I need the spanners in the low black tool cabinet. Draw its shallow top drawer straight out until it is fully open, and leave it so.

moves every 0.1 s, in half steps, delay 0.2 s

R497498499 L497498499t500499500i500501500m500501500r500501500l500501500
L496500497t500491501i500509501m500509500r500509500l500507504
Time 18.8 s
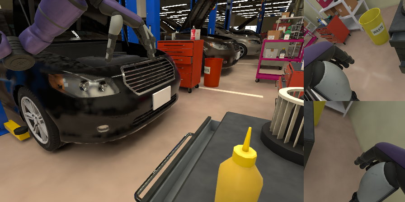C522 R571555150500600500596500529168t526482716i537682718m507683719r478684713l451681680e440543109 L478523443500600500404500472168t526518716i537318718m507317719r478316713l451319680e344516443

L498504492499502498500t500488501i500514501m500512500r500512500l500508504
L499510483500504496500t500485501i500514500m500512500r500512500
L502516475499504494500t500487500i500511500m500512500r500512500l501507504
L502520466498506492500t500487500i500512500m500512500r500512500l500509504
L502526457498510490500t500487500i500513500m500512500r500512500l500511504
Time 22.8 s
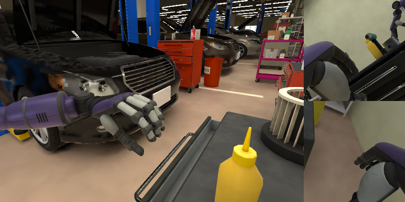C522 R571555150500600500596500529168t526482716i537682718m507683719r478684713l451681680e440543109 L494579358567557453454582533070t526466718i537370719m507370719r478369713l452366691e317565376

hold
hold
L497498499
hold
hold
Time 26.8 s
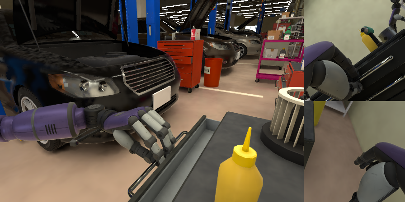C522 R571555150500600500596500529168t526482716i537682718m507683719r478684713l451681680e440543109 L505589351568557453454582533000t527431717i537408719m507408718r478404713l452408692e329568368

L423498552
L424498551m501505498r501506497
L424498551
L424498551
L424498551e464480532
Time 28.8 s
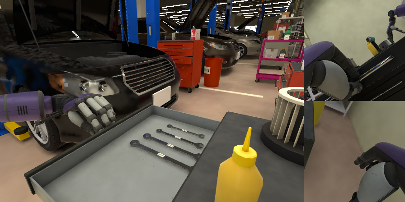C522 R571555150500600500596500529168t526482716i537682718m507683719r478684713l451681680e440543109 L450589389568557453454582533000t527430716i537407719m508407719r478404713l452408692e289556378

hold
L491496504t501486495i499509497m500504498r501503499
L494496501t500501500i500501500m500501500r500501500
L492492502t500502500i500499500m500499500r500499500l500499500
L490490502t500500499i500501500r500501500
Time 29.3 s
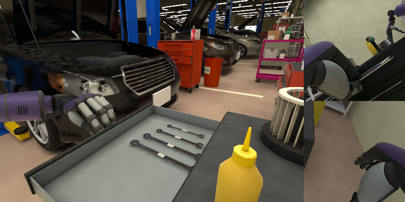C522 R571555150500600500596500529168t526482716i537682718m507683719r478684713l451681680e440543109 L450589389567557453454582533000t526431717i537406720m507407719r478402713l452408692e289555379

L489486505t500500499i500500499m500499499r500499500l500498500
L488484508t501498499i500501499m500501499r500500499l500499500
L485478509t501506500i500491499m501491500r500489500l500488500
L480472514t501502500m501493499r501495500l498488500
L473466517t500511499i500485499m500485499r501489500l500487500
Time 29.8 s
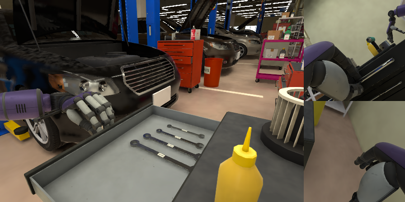C522 R571555150500600500596500529168t526482716i537682718m507683719r478684713l451681680e441543109 L448587390567557453453582533010t526439718i537402719m507402719r478399713l452405692e286554379

L471466518t500505500i500495500m499496500r500499499l500491500
L468466522t500512500i500491500m499491500r500490500l501488500
L467470520t500505501i500496501m500496501r500494500l500490500e491486524
L469474519t500508500i500491500m500490500r500490500l500489500
L473480517t500502500i500496500m500496500r500496500l500495500
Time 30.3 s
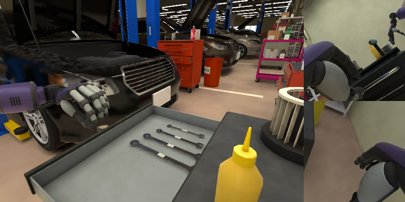C522 R571555150500600500596500529168t526482716i537682718m507683719r478684713l451681680e441543109 L440577396567558454453582533037t526451717i537387719m507387719r478386713l452384692e279550381

L480486514t500506500i500493500m500493500r500493500l500493500
L487490506
hold
hold
L500500500
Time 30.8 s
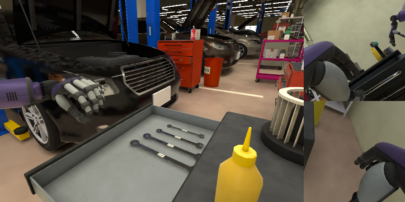C522 R571555150500600500596500529168t526482716i537682718m507683719r478684713l451681680e441543109 L435574399567557453453582533052t526457717i537379719m507379719r478378713l452375692e276548382

hold
hold
hold
hold
hold
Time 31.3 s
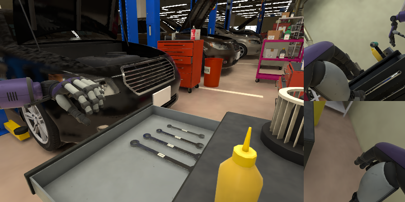C522 R571555150500600500596500529168t526482716i537682718m507683719r478684713l451681680e440543109 L435574399567557453453582533052t526457717i537379719m507379719r478378713l452375692e277548382

hold
hold
hold
hold
hold
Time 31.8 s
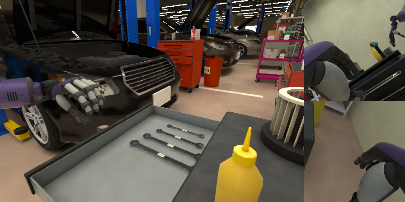C522 R571555150500600500596500529168t526482716i537682718m507683719r478684713l451681680e440543109 L435574399567557453453582533052t526457717i537379719m507379719r478378713l452375692e277548382

hold
hold
hold
hold
hold
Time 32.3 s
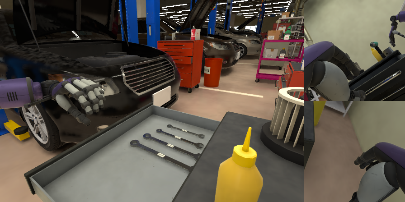C522 R571555150500600500596500529168t526482716i537682718m507683719r478684713l451681680e440543109 L435574399567557453453582533052t526457717i537379719m507379719r478378713l452375692e277548382

done
